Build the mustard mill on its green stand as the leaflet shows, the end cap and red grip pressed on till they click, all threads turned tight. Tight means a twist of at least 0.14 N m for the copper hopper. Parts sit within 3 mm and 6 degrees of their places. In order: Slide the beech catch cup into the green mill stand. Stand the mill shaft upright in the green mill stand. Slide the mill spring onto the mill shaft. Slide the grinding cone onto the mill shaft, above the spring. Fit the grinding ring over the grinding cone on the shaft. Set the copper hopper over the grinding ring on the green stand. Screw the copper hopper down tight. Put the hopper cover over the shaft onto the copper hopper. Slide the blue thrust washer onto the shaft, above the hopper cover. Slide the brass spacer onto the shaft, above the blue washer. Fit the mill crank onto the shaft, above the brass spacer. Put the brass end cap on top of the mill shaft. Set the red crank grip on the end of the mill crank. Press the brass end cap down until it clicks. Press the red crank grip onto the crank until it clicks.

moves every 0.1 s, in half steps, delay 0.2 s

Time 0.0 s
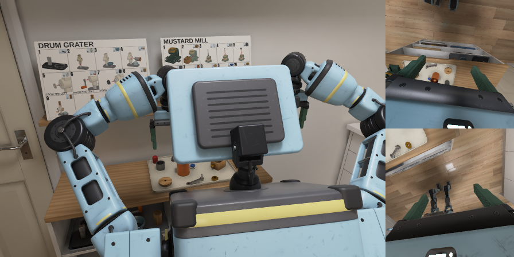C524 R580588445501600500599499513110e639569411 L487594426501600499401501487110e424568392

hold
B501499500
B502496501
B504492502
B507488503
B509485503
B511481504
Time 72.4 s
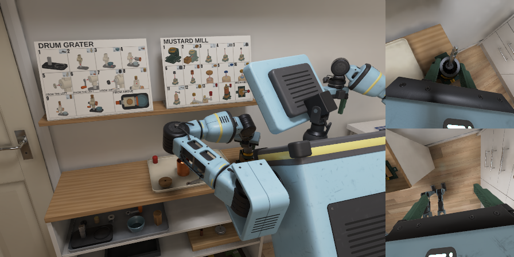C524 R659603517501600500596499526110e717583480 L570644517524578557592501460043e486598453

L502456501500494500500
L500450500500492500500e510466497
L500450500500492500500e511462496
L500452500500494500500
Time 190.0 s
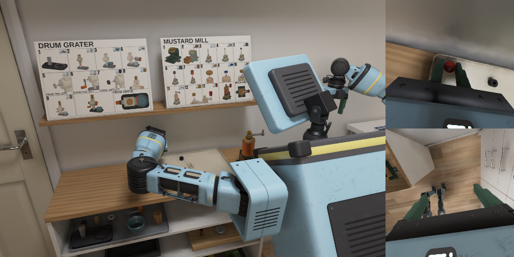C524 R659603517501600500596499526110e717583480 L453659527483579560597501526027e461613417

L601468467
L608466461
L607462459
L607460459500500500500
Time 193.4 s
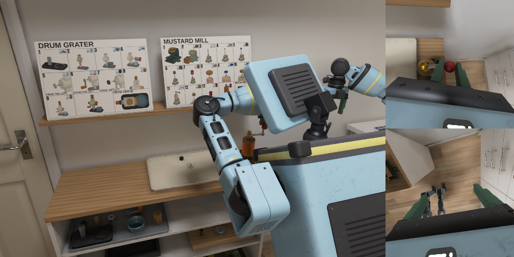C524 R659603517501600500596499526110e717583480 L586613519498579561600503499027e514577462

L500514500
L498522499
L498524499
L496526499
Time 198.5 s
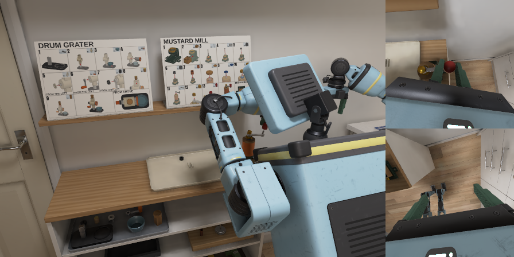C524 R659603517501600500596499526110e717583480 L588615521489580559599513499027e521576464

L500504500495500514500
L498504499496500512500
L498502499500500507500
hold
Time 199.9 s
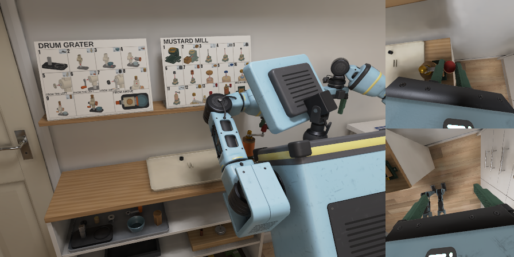C524 R659603517501600500596499526110e717583480 L587619521481580557597523499027e524576465

L497512500
L498508499
hold
hold
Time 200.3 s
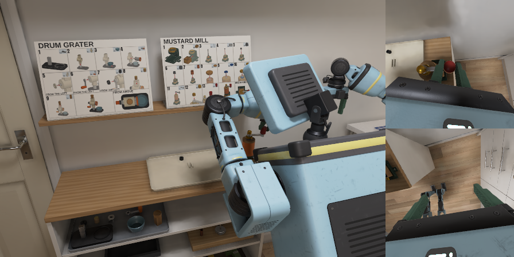C524 R659603517501600500596499526110e717583480 L587622521481580557597523499027e523578465

hold
L500500500500500500515
hold
hold
hold
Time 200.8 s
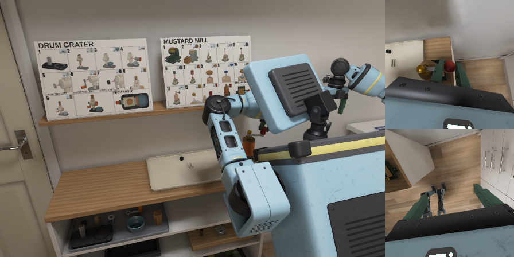C524 R659603517501600500596499526110e717583480 L587622521481580557597523499028e523578465

hold
hold
L503480487
L501464476498498499500e498474486
L482462471497490490500
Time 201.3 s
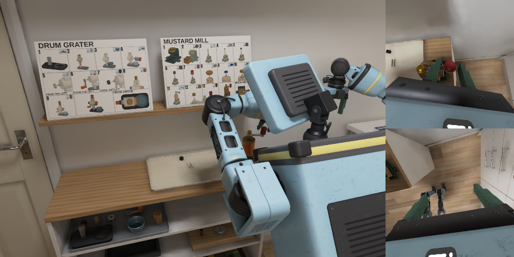C524 R659603517501600500596499526110e717583480 L587622520481580557597523499042e523578465

L457472474496480482500
L434488485496470472500
L422504493494464468500
L438518503494474478500
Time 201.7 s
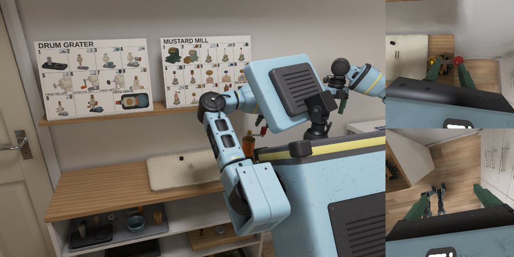C524 R659603517501600500596499526110e717582480 L581614515483583554599514509042e518574462

L463524509497488490500
L486516509500496497500
L496506505
hold
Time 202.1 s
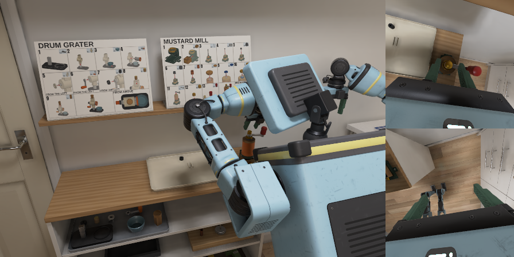C524 R659603517501600500596499526110e717582480 L569618516487587549597500525042e505579459

hold
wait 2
L499510502498500499491e498500499
L499520504e497504500
L499522504
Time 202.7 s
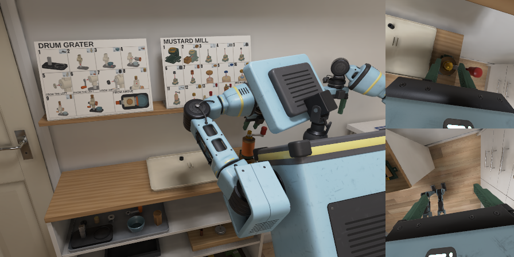C524 R659603517501600500596499526110e717582480 L569618516487586549597500525042e505580459

L500520503
L499512502
hold
hold
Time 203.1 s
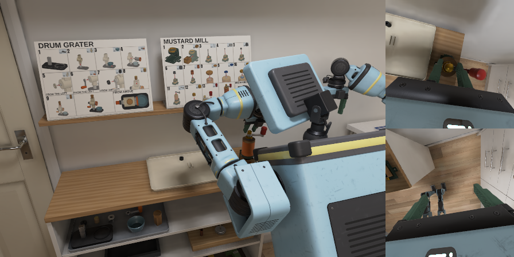C524 R659603517501600500596499526110e717582480 L569622517488587548597500525033e505581460

hold
L500500500501500498467
hold
hold
hold
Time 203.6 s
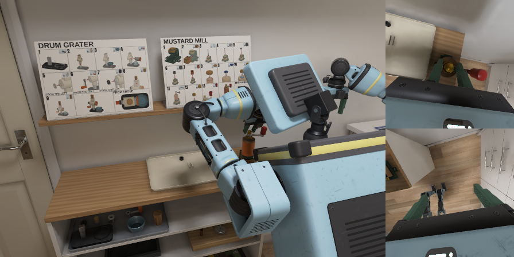C524 R659603517501600500596499526110e717582480 L569623517488587548597499525033e504582460

hold
hold
hold
hold
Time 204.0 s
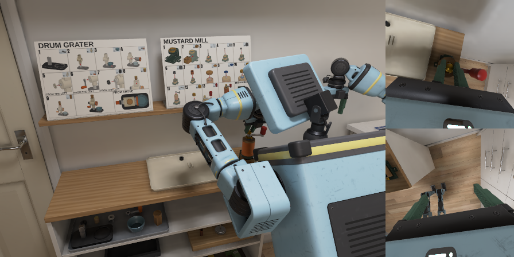C524 R659603517501600500596499526110e717582480 L569623517488587548597499525019e504582460

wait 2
L500508500
L500512500
L500516500499500502500
L499522502
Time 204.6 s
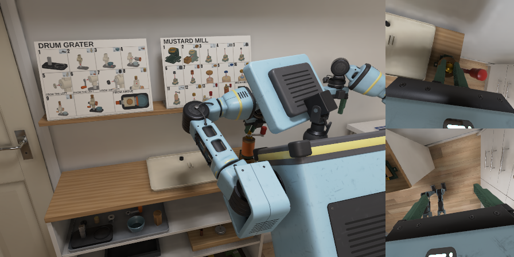C524 R659603517501600500596499526110e717582480 L569623517488587549597499525019e504582460

hold
hold
hold
L500520500
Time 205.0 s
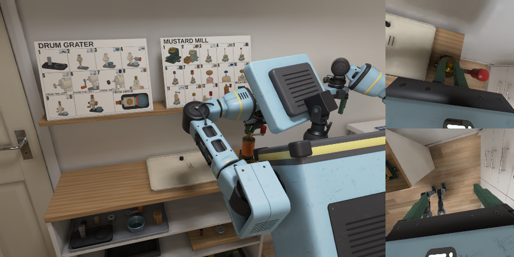C524 R659603517501600500596499526110e717582480 L569623517488586550597499525019e504582460

L500516500
L500510500
L500502500496500499500
L500496500
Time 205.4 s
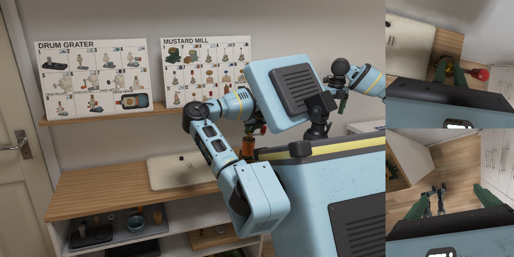C524 R659603517501600500596499526110e717583480 L569623517488586550597500525019e504582460

L500492500
hold
hold
hold
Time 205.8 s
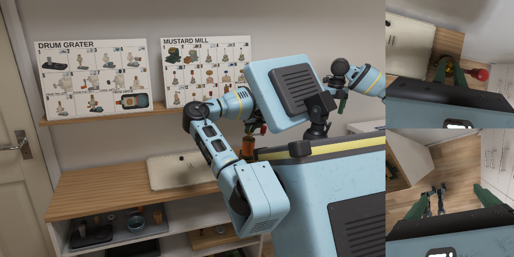C524 R659603517501600500596499526110e717583480 L569623517488587548597500525019e504582460

L500502500
L500506500
hold
hold
hold
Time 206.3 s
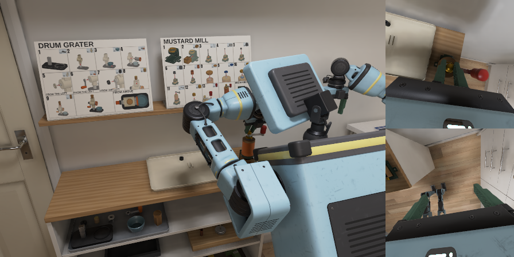C524 R659603517501600500596499526110e717582480 L569623517488587548597500525019e504582460

L500500500500500500515
hold
hold
hold
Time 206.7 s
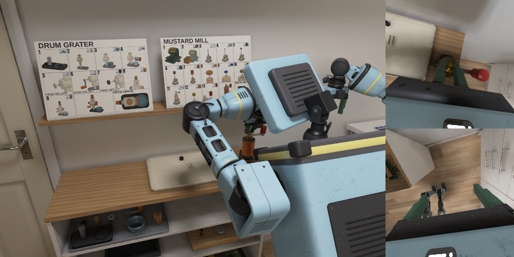C524 R659603517501600500596499526110e717582480 L569623517488587548597500525021e504582460

hold
hold
L503486487500500500528
L507474475
L507472475504496498500
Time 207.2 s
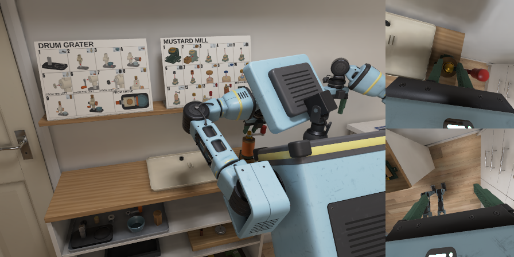C524 R659603517501600500596499526110e717582480 L569623517488587548597500525034e504582460

L507476480513488493500
L513478483531474479500e491480483
L520480480550460465500e487492487
L528484483562458452500e488528509
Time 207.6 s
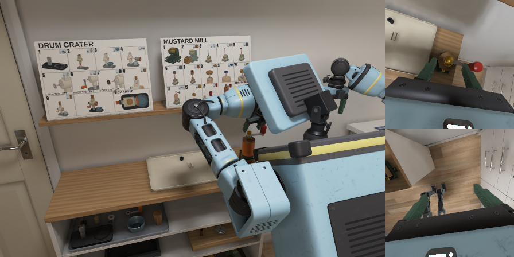C524 R659603517501600500596499526110e717582480 L570617512488583554595493532062e504579458

L533492490566462440500
L536502500565470431500
L536512505562480429500
L533520510555490428500
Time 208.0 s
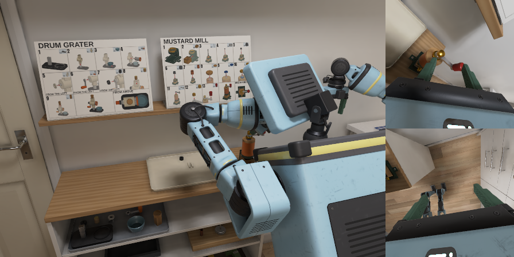C524 R659603517501600500596499526110e717583480 L576614508495554584569441542062e502582459

L527526513549498429500
L522528514543502434500
L516524512533504447500e501578511
L511516509524504463500
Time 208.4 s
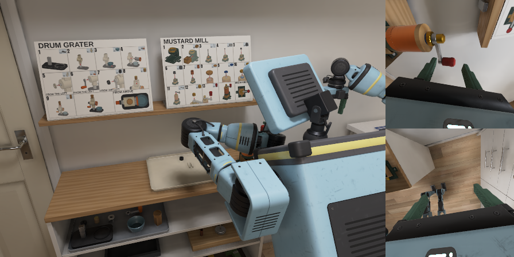C524 R659603517501600500596499526110e717583480 L583619511508517598523404515062e502599465

L505508504512504481500
L500502500504502495500
L499500502
hold
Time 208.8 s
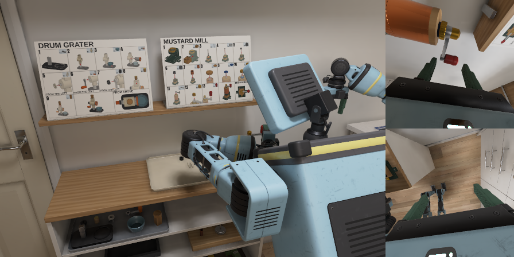C524 R659603517501600500596499526110e717582480 L585622512513500599499400501062e502612467

hold
L502500514500500500508
L502500527
L503500535
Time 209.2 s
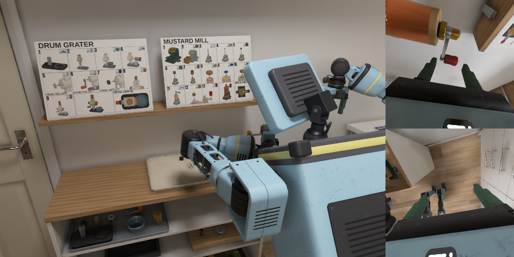C524 R659603517501600500596499526110e717582480 L585622513513500599500400500062e502612466

L505500536
L504500531
L503500525e506492502
L501500516e504492501
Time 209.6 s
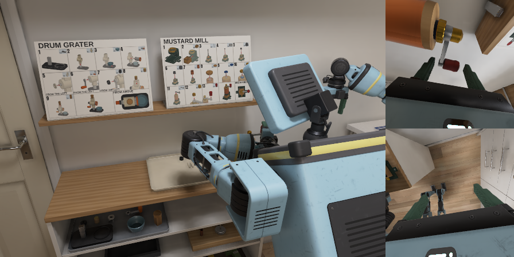C524 R659603517501600500596499526110e717582480 L586622520513500599499400500070e502613467

hold
hold
hold
L500500500502500501468
L500500503
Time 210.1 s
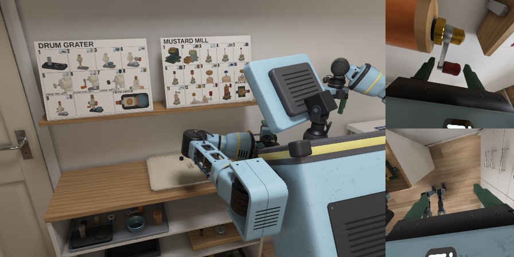C524 R659603517501600500596499526110e717582480 L586622523513500599499400500070e503612467

hold
L500500503
hold
L501500498
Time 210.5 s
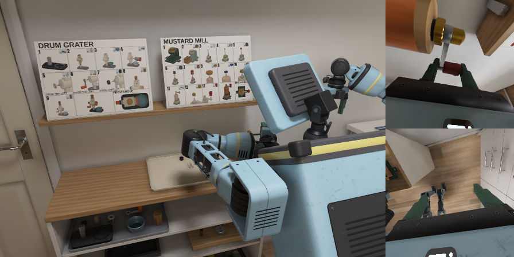C524 R659603517501600500596499526110e717582480 L586622523513500599500400500048e503612467

L497500498
L496498499
L496500502
hold
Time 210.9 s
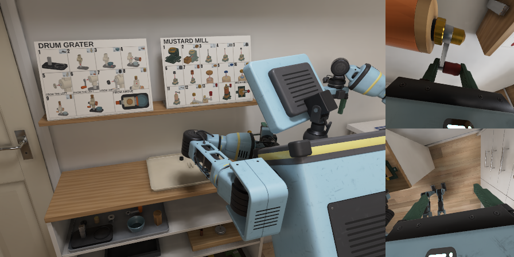C524 R659603517501600500596499526110e717582480 L586622523513500599500400500048e502612467

hold
hold
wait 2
L497500500500500500524
hold
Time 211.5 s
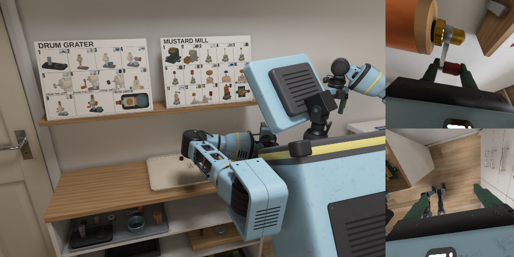C524 R659603517501600500596499526110e717582480 L586622523513500599500400500048e502612467

L500500500
hold
L501500496
L499498479
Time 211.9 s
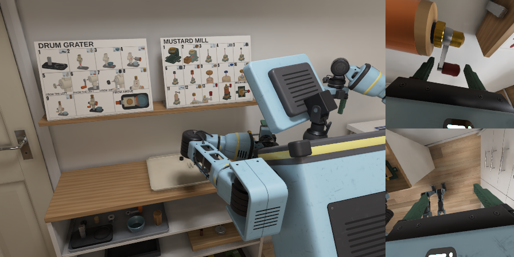C524 R659603517501600500596499526110e717582480 L586622523513500599500400500072e502612467

L497498458
L504496435e505496504
L511494423e520494510
L520492435e531496516
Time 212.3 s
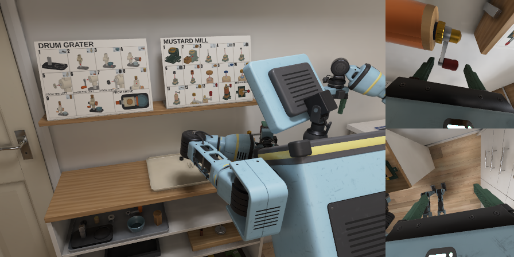C524 R659603517501600500596499526110e717582480 L585622517513500599500400500072e501612466

L521492456e538498516
L514496478
L505498494
hold
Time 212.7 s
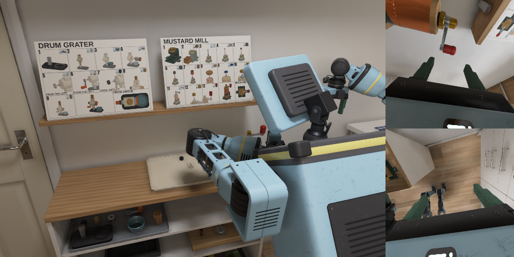C524 R659603517501600500596499526110e717583480 L589620504513500599500400500072e507611469

hold
L500500500
hold
hold
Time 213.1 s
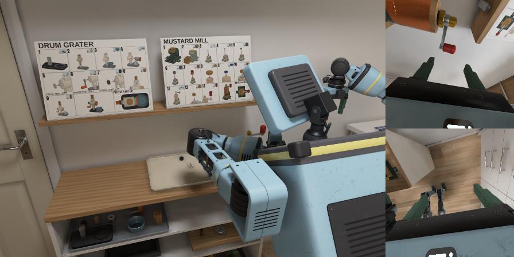C524 R659603517501600500596499526110e717583480 L589620504513500599500400500072e508611470

hold
hold
hold
hold
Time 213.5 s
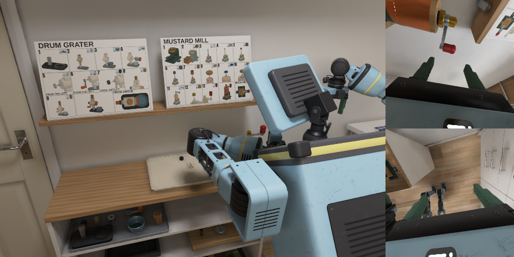C524 R659603517501600500596499526110e717583480 L589620504513500599500400500072e508611470

hold
hold
hold
hold
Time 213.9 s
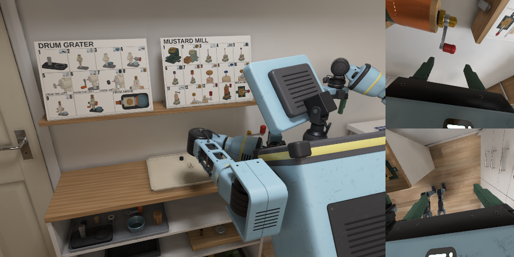C524 R659603517501600500596499526110e717583480 L589620504513500599500400500072e508611470

done
